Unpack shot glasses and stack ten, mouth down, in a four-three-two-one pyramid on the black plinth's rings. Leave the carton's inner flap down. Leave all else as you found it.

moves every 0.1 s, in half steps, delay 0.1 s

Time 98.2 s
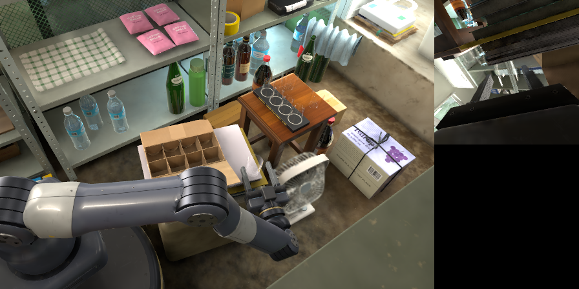C553 R536704387477492597403500477066e498641327

R494498519
hold
hold
R498498499500500500473
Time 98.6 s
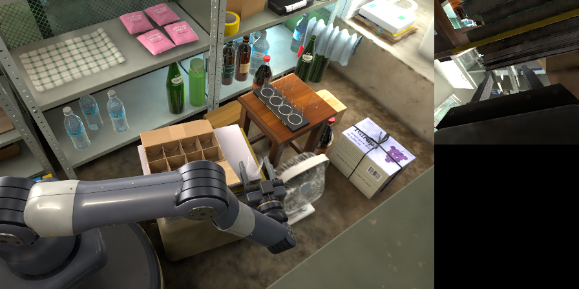C553 R536704390478492597403500477066e498640329

hold
hold
hold
hold
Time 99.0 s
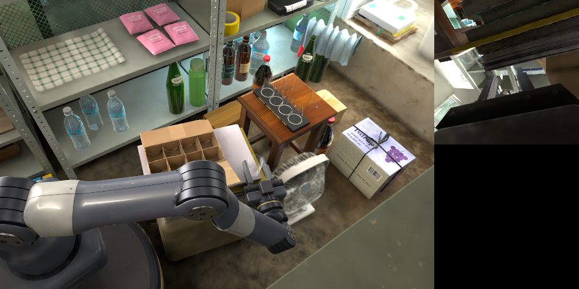C553 R536704390477492597403500477043e498640329

hold
R500500500500500500495
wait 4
R504482501
R511462506
R516436508
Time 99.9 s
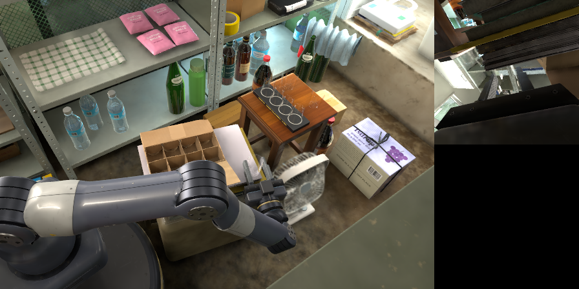C553 R536703390478492597403500478043e498640329

R520414509
R520400515
R520392528501500504500
R518410553497504522500
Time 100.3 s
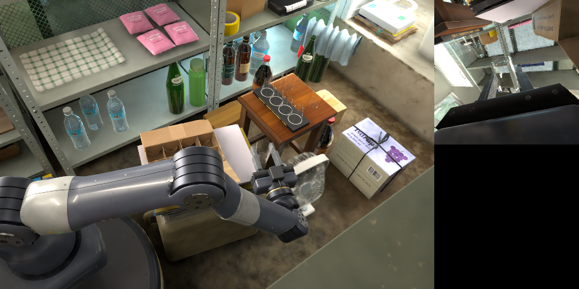C553 R541683393478492597403500478043e495625331

R515442570491510546500
R514466572490514568500
R516484560491516583500
R518492554492518592500
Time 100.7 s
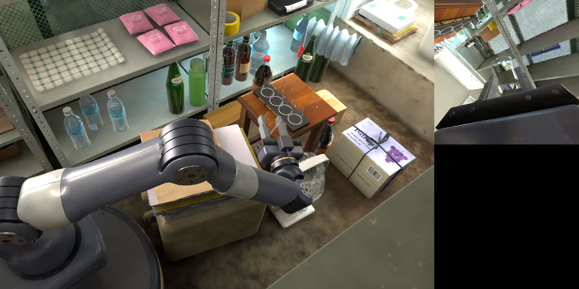C553 R545672407489491599409461486043e491617338

R519496544494518593500
R520498540500518595500
R521500539504516594500
R521500532508516591500
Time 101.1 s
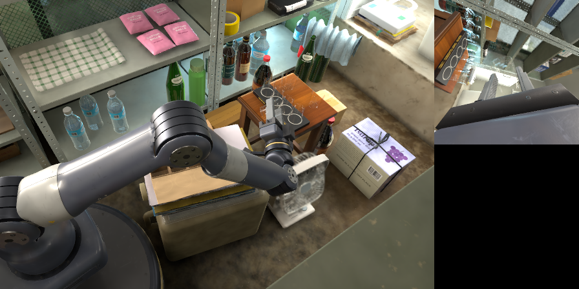C553 R549671416507492599449414496043e488614343

R521502530511516592500
R524506529515518594500
R524510529518518592500
R525512525521516589500
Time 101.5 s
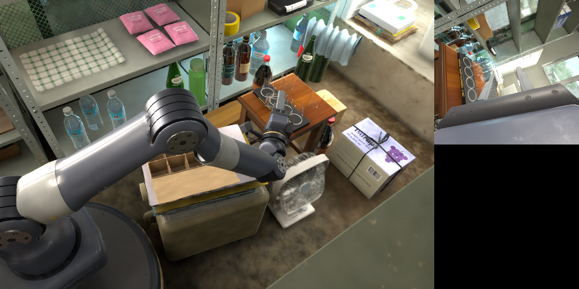C553 R554673423525494597516402490043e486612348

R528514524525518590500
R528520524527518589500
R528526524528518587500
R530538525530520588500
